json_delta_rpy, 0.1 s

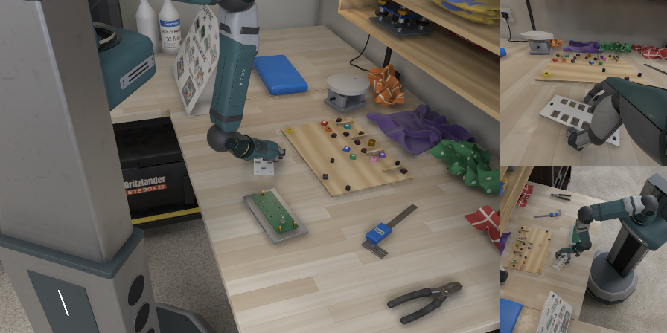R 467 -226 8, 57 19 -80, 32 -95 0, 42, tips 17 8 118, 16 86 118, 6 43 74. Base. Camera -562 -517 761, 77 25 -59, 32 -95 2

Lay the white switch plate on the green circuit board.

{"arm": {"position": {"x": 0.1, "y": 0.4, "z": -2.3}, "grip": 0.36}}
